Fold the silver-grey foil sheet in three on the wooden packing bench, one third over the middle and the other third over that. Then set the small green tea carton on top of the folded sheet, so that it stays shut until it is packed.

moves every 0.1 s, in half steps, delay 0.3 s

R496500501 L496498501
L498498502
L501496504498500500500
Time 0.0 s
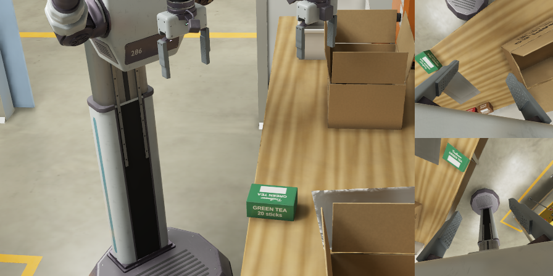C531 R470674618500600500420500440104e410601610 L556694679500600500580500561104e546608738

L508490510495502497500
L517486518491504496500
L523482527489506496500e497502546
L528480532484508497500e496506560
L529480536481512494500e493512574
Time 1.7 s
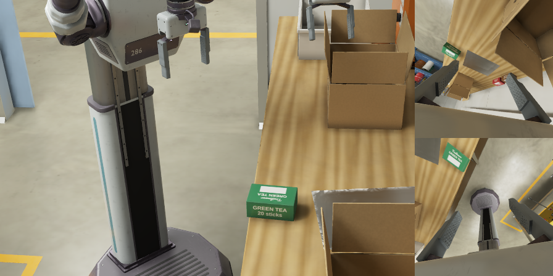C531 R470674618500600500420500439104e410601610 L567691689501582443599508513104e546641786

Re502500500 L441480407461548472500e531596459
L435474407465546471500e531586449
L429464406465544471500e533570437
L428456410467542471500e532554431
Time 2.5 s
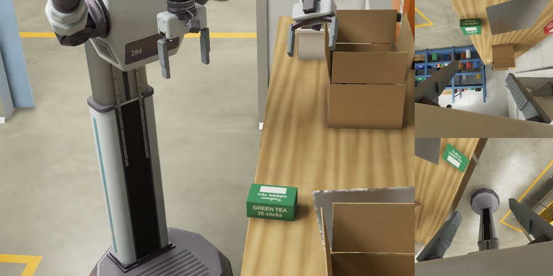C531 R470674617500600500420500440104e410601610 L547683656481551416586468461104e556672772

L458472467485518485500
L468480477490512488500
L480488490
L491494496498502498500
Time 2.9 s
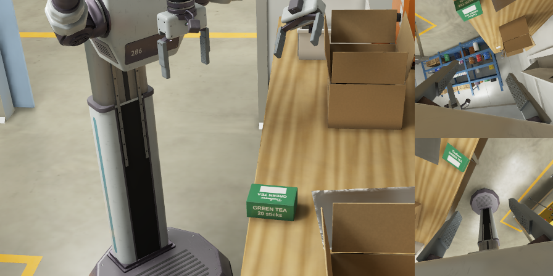C531 R470674618500600500420500440104e410601610 L536677647473543414573451453104e559675762

hold
hold
hold
hold
L496498501
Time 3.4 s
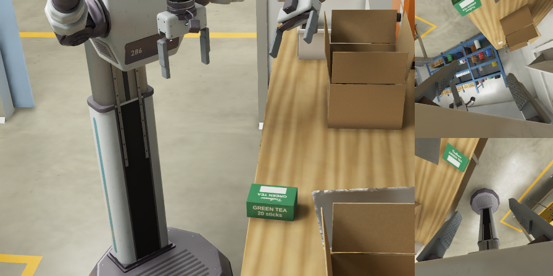C531 R470674618500600500420500439104e410601610 L534676645472542414570448452104e560676760

L494498501
L493498503
hold
L496498501
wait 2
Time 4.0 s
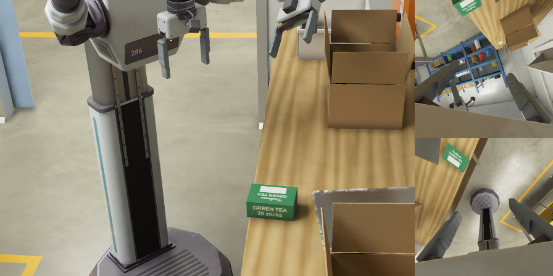C531 R470674618500600500420500440104e410601610 L534676645472542414570448452104e560676760

L490520488510510490500
L485546475523522478500
L475576452533530470500e524488370
L470594437535530468500e518470367
L467606428535530468500e511456376
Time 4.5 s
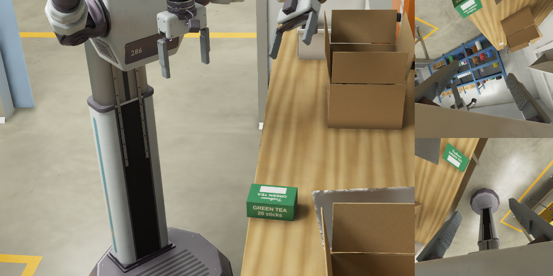C531 R470674618500600500420500440104e410601610 L533678645471546416567447448104e560676758

L471606431533528468500e502448376
L473606433533528470500e491450370
L474604434533528470500e483446362
L473606431533528468500e463438356
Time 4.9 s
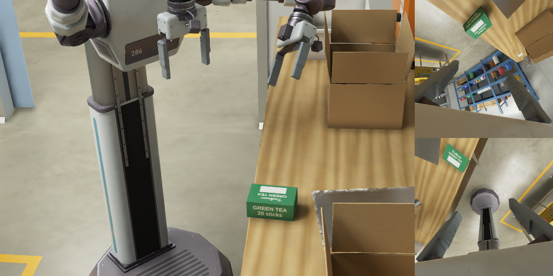C531 R470674617500600500420500440104e410601610 L528696632467569435543450425104e564671735

L477606430533528468500e450436351
L479604431533528468500e431450344
L479602433533528468500e413464342
L480594439531528469500e391478342
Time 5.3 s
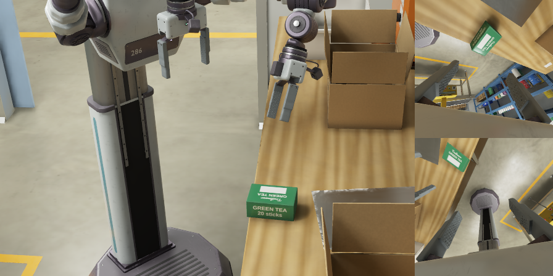C531 R470674618500600500420500439104e410601610 L524718618473588461515464408104e558658704

L483590444533528470500e372492346
L484590448533526470500
L485592452530526471500e328534360
L486574467518518479500e366544406
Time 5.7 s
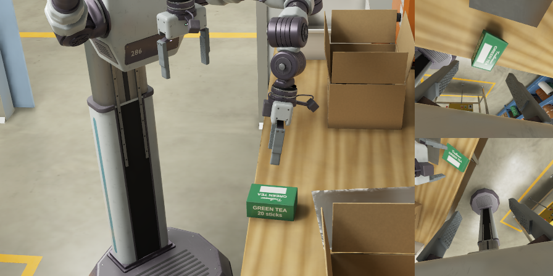C531 R470674617500600500420500439104e410601610 L521737606487598485492484402104e539653675

L493548482506510489500e425538455
L496526499e476524489
hold
hold
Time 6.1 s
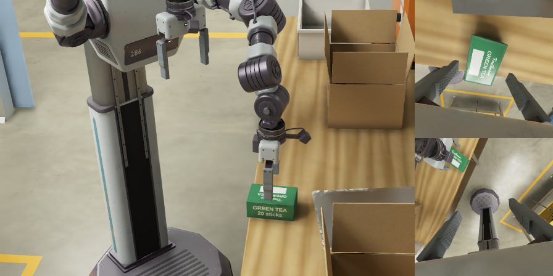C531 R470674617500600500420500440104e410601610 L519750599500600500479500402104e518657658

hold
hold
hold
hold
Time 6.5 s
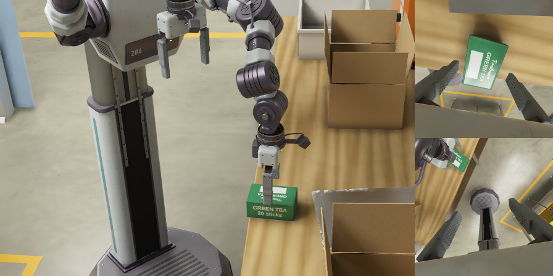C531 R470674618500600500420500439104e410601610 L519752599500600500478500402104e515659657

L500498508
hold
hold
hold
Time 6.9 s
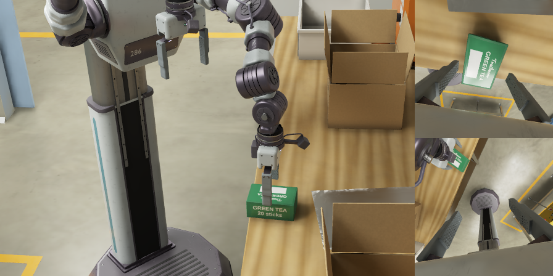C531 R470674617500600500420500440104e410601610 L519752599500600500478500402104e515659657

hold
L499508504
L499518506
L499530506
L499536506
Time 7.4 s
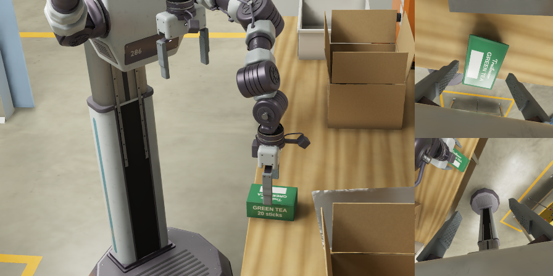C531 R470674617500600500420500440104e410601610 L519753599500600500478500402104e516659657

L499542506
L498544508
L498536508
L498528508
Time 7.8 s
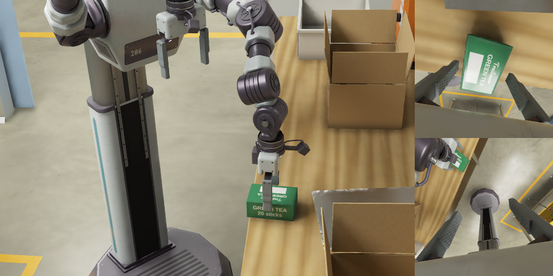C531 R470674617500600500420500439104e410601610 L519759600500600500478500402104e515664657

L499514506
hold
hold
L499496504500500500474
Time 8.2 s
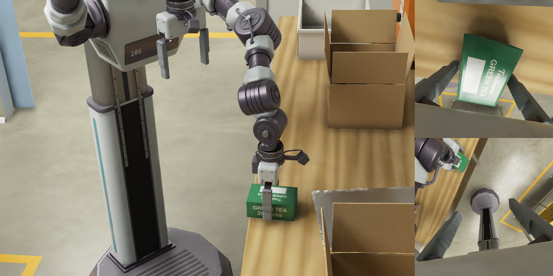C531 R470674617500600500420500439104e410601610 L519765600500600500478500402104e514668656

hold
L499498504
hold
hold
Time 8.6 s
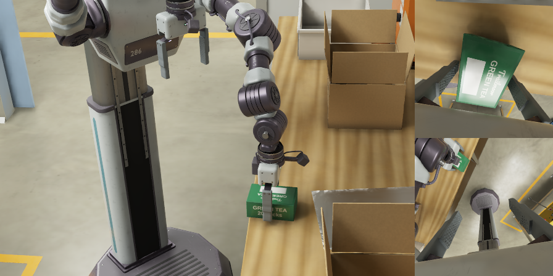C531 R470674617500600500420500439104e410601610 L519765600500600500478500402097e514668656

hold
hold
hold
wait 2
L499496506
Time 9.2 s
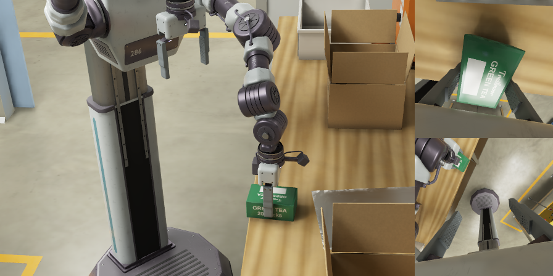C531 R470674617500600500420500440104e410601610 L519765600500600500478500402079e514668656

hold
L501496506
hold
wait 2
L499480504
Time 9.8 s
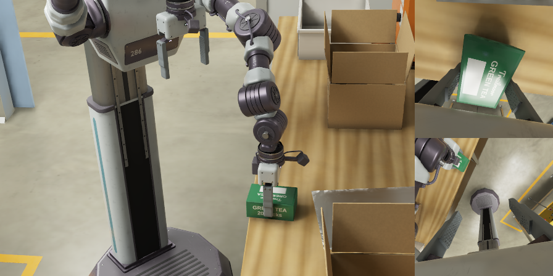C531 R470674617500600500420500439104e410601610 L519765600500600500478500402079e514668656

L499460506
L500434510
L502424521500504500500
L506432540500518500500
L510452563500532500500
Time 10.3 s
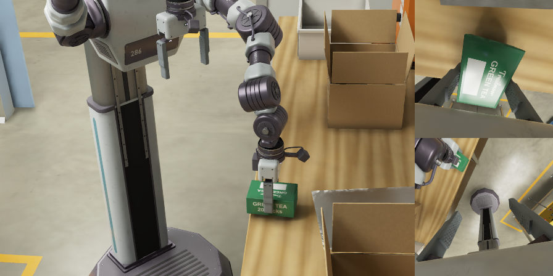C531 R470674617500600500420500439104e410601610 L519759600500600500478500402079e517664657

L515474589500548500500
L516486603500556500500
L518496614500560500500
L520500616502562500500
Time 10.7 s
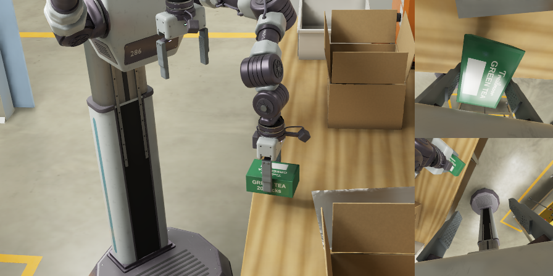C531 R470674617500600500420500439104e410601610 L521750610500600499461500408079e529654666

L519500618502562500500e560476575
L518500616502562500500
L517500618500562500500
L517500618500562500500
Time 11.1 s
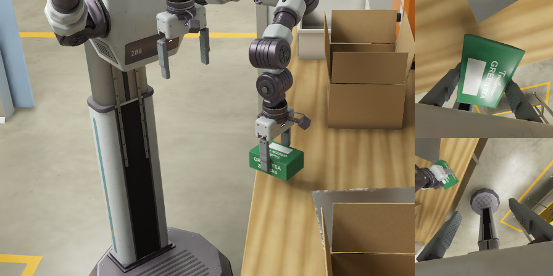C531 R470674617500600500420500439104e410601610 L525749631500600500429500430079e544649681

L519500618502562500500
L520500616502562500500
L518502612502562500500
L517504609500560500500e534514595
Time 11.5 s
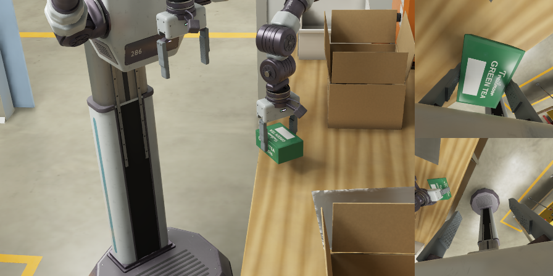C531 R470674617500600500420500440104e410601610 L528750650501600499409500459079e551646693

L514512595500554500500e530524585
L511522578500544500500
L508540553502528500500
L502552529e509552518
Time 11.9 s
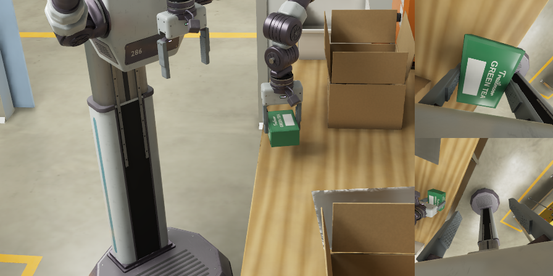C531 R470674618500600500420500440104e410601610 L532751672500600499400500502079e560647715

L500554510e504558501
L498550502e503552496
L498534502
L498520502
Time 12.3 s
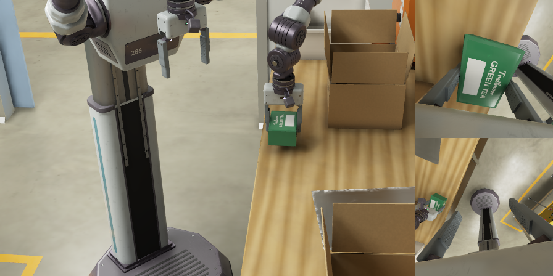C531 R470674618500600500420500439104e410601610 L534759679500600500401500514079e562653720

L498508502
hold
hold
hold
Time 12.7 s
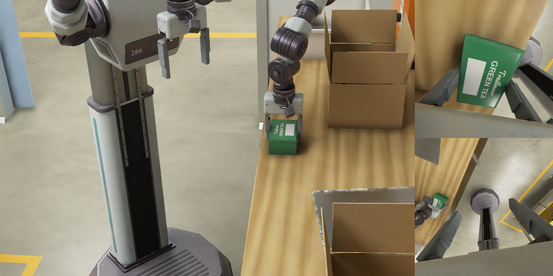C531 R470674618500600500420500439104e410601610 L534765680500600500401500514079e563660720

hold
hold
L495498497
L495498495
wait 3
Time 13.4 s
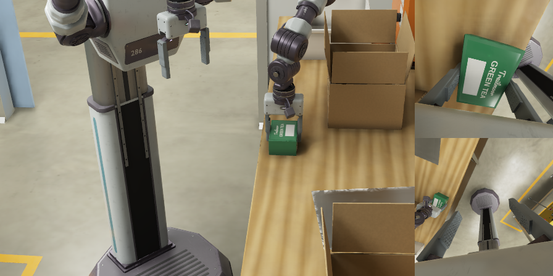C531 R470674618500600500420500440104e410601610 L534765680500600500401500514079e563660720

L498498502500500500521
hold
hold
hold
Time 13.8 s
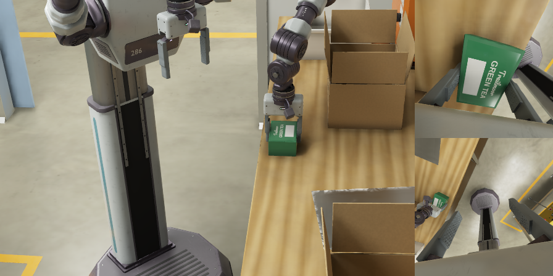C531 R470674618500600500420500440104e410601610 L533765679500600500401500514080e562660719

hold
hold
hold
R502512490495496493500e495518483 L498486502
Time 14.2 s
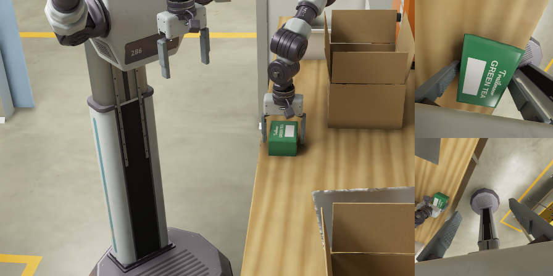C531 R470674618500600500420500440104e410601610 L533765679500600500401500514100e562660719

R507530475491490484500e486542458 L498472502
R513558454487486475500e476568438 L498448500
R518580438485484473500e467564442 L496430497
R520596429485484473500e462554456 L500424492
R522598429485484473500e463554460 L503428486500500500493
R522600429485484473500 L513444468496498499500
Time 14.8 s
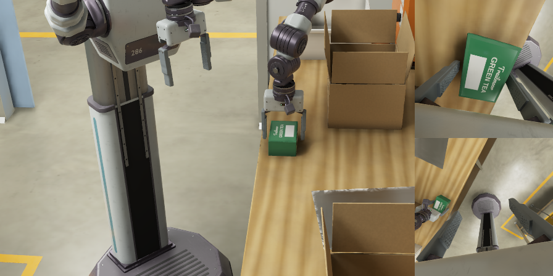C531 R473681612511599494425504434104e405610601 L534759679500600500401500514100e563655721

R524598429483484472500 L522458443490496500485
R523598425483484472500 L533478415484496501500
R523598425485484473500 L544492394479496502490
R523598427485484473500e458600463 L548504381479494502500e495512464
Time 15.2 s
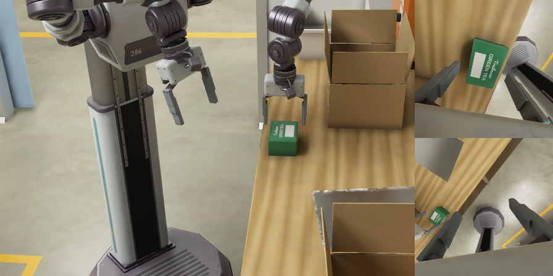C531 R477698600526596488432509427104e400618595 L535748676500600499401500514095e562649722

R524596431483484472500e457600471 L551508378477494502489e493516454
R522594441483484472500e460602478 L551508378478494500500
R521592455483484472500e458606484 L551506380478494500489
R519586477483484472500e461602490 L551506378478494500500
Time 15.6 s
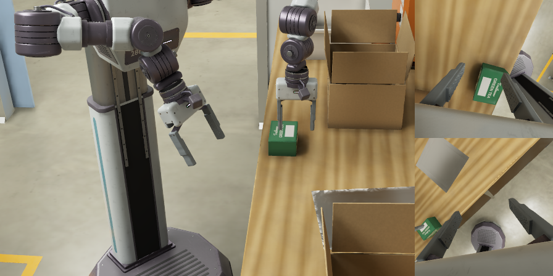C531 R481716586543589483442513420104e393636587 L542746658499599488401500510077e561649718

R517580495484484470500e462598495 L551506378476494499488
R515574515485484471500 L553508380476494499500
R513568529485484473500 L552506382476494499488
R513564545483484472500 L550508383477494502500
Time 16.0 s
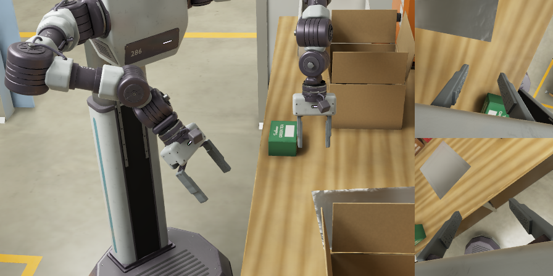C531 R486736577561576479454513412104e384659584 L553747632499596473400500506060e558654706

R513560560483484472500 L546510391477494502491
R509560569484484470500 L540516404480494500500
R507558575484484470500e497596524 L535522415482496498500
R509558579483484472500e506598530 L526532430486496499500
